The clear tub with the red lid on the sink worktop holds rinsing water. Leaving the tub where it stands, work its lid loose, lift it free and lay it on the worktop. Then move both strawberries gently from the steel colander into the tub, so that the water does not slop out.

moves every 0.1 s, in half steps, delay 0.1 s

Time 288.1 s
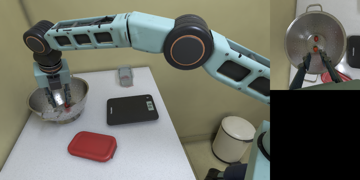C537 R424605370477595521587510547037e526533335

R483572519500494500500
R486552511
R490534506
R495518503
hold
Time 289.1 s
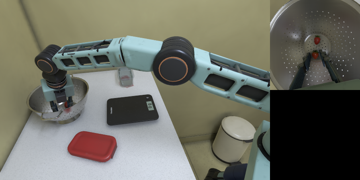C537 R421618373477595520586510550030e522543337

hold
hold
hold
R505480497
R511456491
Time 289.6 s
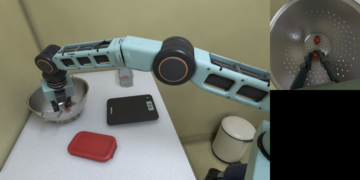C537 R422617373477595520586510550026e523541337

R515426486
R518412487
R524402497500502500500
R532404511
R543426542501506497500
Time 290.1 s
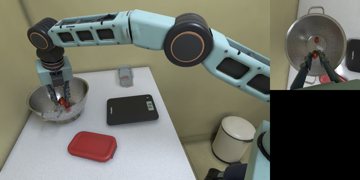C537 R427593372476595521586511549026e529527335

R552456569502508496500
R555478586502510496500e532464518
R559484591503510498500
R559492591503510498500
R561498594502510496500
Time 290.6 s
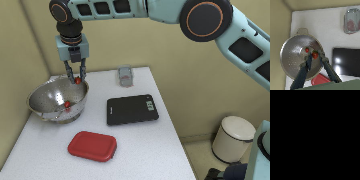C537 R443586393480595525591508541026e538517341

R560506593502510496500
R558514589505510497500
R555520588505510497500
R555524588503510498500
R555530588503510498500
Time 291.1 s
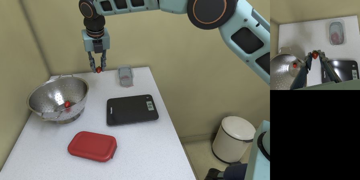C537 R459590418485594529594505533026e543515351

R556532587503510498500
R555532586503510498500
R556534587503510498500
R554532587505510497500
R552528583505510497500
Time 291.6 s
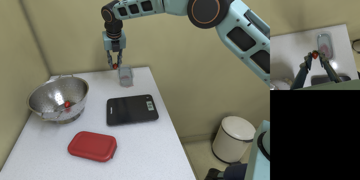C537 R474599441490594533597502524026e547519361

R544526570503508498500
R531518549502506499500
R515510526
R505502509
hold
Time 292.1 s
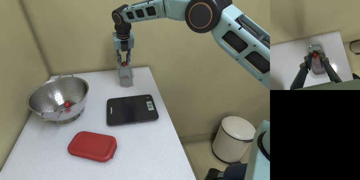C537 R482603453493593535598500520026e548523367

hold
hold
R500522500
R502540499
R502548499e489512497
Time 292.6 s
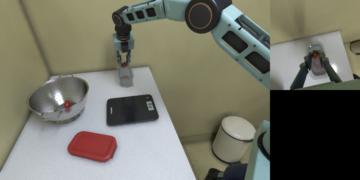C537 R482607452493593535598500520026e547524367

R500540500
R499532498
R500522500
R500512500
hold
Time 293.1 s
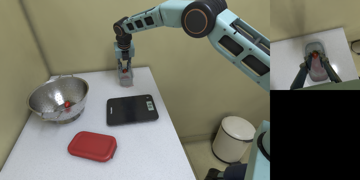C537 R482615452493593535598500520026e546526367

hold
hold
R500500500500500500511
hold
hold
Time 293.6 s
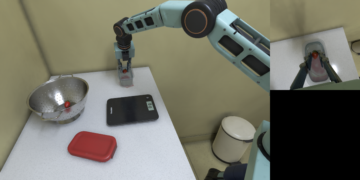C537 R482615452493593535598500520030e546526367

hold
hold
hold
hold
hold
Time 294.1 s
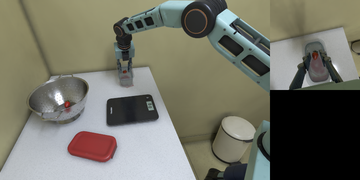C537 R482615452493593535598500520037e546526367

hold
hold
hold
hold
R500482500
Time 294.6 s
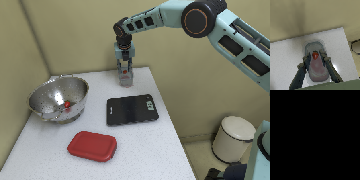C537 R482615452493593535598500520037e546526367

R498460497
R489438486
R479432468501498502500
R462444444500498504500
R447464422500496504500
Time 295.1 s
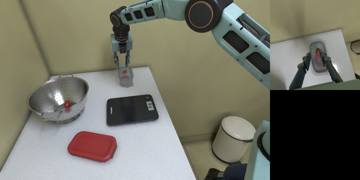C537 R477601446491593535598502521037e547519362

R436474412499496503500
R437474409499496503500
R438472411499496505500
R440472410500496507500
R438474411500496504500
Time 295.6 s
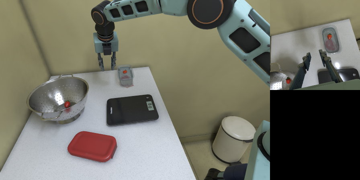C537 R460593422485592535597506524037e543515350

R440474415500496504500
R438474411499496505500
R441474412499496505500e479504457
R439484413500494504500
R437492409500494504503
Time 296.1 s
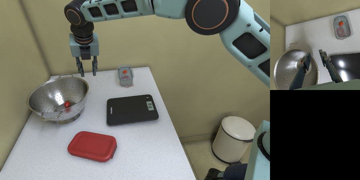C537 R443587398480592534595510529037e537516338

R438504411499496505500
R440510415500496507504
R452516431
R464514451500498504500
R481510476499498503500
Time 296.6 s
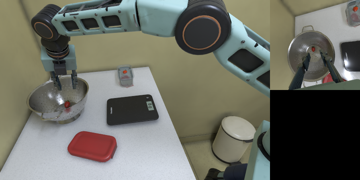C537 R429590378475591534594514531042e531522331

R494502490
hold
R500500500
hold
hold
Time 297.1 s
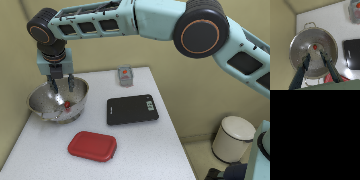C537 R428590377474591534594515532042e531522330

R492524510502492496494
R483552519504486495500
R477580528505480492500
R473590530507478491500
R473586530504486495500
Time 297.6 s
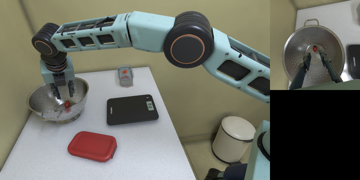C537 R424605382475591534589508545036e525534335

R476572526502494499500
R484550521501498502500
R489534513
R494514506
hold
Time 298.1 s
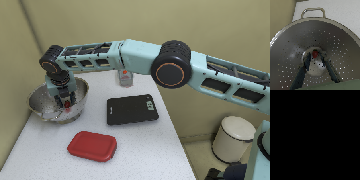C537 R420617387475591534588507547036e522546338

hold
hold
R500500500500500500489
hold
hold
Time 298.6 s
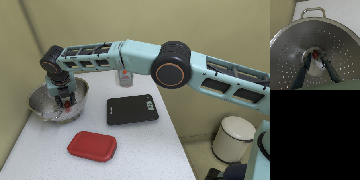C537 R420617387474591534588507547027e522546338

hold
hold
hold
R505482492
R511460484
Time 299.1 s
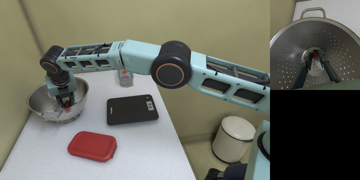C537 R420617387475591534588507547026e522546338

R516430479
R520414479
R522406482
R529404490499502498500
R545418517499506498500
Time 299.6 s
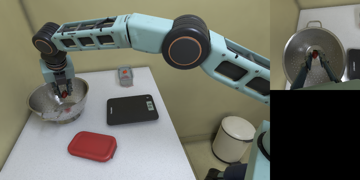C537 R426594382474591534588508547026e528528334

R561444548498508497500
R570470570500510496500
R571492577500510496500e533462520
R570510575498510497500e528470520
R571522577498510497500
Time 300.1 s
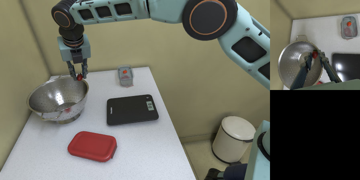C537 R444587398480592535592506539026e538515339

R571528577500510496500
R567530574500510496500
R568528576500512496500
R571528577498512497500
R569528573498510497500
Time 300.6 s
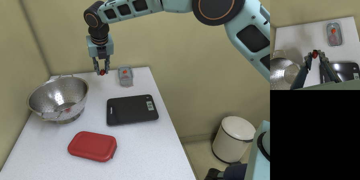C537 R461594417486592536595503530026e544512345

R569528573500510496500
R567528574500510496500
R566528572498510497500
R554522559499508498500
R539516542501506497500
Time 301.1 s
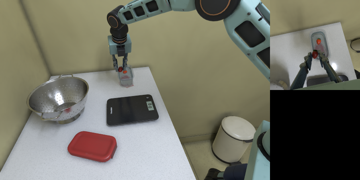C537 R481602438492593535598501521026e549512356

R519508521
R506502506
hold
hold
R501520502
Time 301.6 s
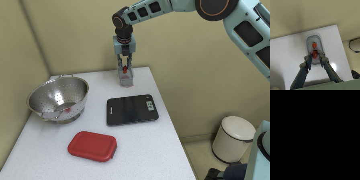C537 R484603440493593535598500519026e550513358

R501540502e489512502
R501548502e487514501
R500542500e488514503
R498530501e493510504
R500524500e495508503
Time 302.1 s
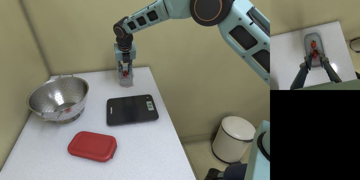C537 R484613441493593535598500519026e548516358

R500514500e497504502
hold
hold
hold
R500500500500500500511
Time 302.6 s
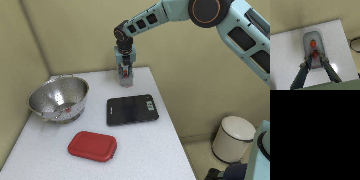C537 R484615441493593536598500519026e547517359

hold
hold
hold
hold
hold
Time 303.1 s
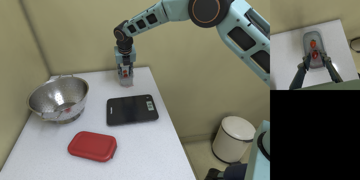C537 R484615441493593536598500519037e547517359

hold
R500482500
R501458502500500500505
R502430503
R501410506498500501519
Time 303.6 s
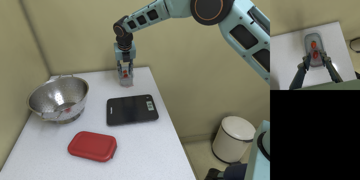C537 R484607441493593536598500519042e549514358

R498396513
R499396517500500500516
R498412515
R498436513
R499468505
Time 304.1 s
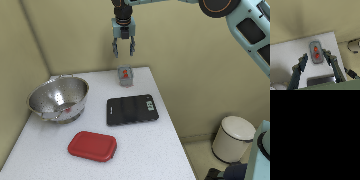C537 R483582445493593535598500520064e552512359

R499492503
R498500501
hold
hold
hold
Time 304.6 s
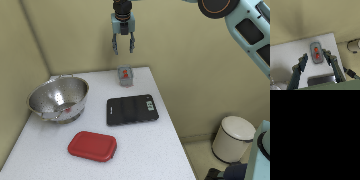C537 R483581445493593535598500519064e552512359

hold
hold
hold
hold
hold
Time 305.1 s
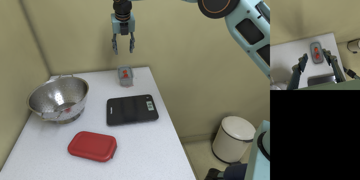C537 R483581445493593535598500519064e552512359

hold
hold
hold
hold
hold
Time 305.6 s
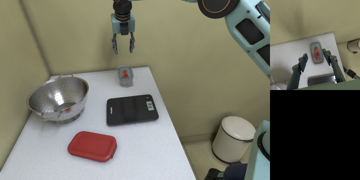C537 R483581445493593535598500519064e552512359

done
